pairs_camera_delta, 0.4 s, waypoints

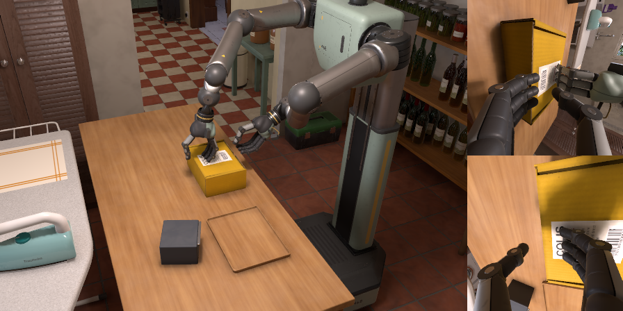R -131 0 1630, -20 87 46, 90 -2 43, 53, tips 0 -36 145, 23 32 148, 0 35 147, -23 36 147. L 23 -41 1665, -78 62 2, -49 -60 -63, 21, tips 0 20 145, 23 -18 147, 0 -18 146, -23 -18 147. Base. Camera 998, 0 -84 -54

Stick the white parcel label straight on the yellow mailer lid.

R: position x=+31 y=+0 z=+15 rotation rx=-0.6 ry=-0.2 rz=+0.1 grip=+1 thumb thumb_x=+0 thumb_y=+0 thumb_z=+0 index index_x=+0 index_y=+6 index_z=+0 middle middle_x=+0 middle_y=+2 middle_z=+0 ring ring_x=+0 ring_y=-1 ring_z=+0 | L: position x=+17 y=+16 z=-45 rotation rx=+0.0 ry=+0.0 rz=-0.1 grip=+1 thumb thumb_x=+0 thumb_y=+0 thumb_z=+0 index index_x=+0 index_y=+0 index_z=+0 middle middle_x=+0 middle_y=-1 middle_z=+0 ring ring_x=+0 ring_y=+0 ring_z=+0 | base forward=+0 left=+0 turn_left=+0.0
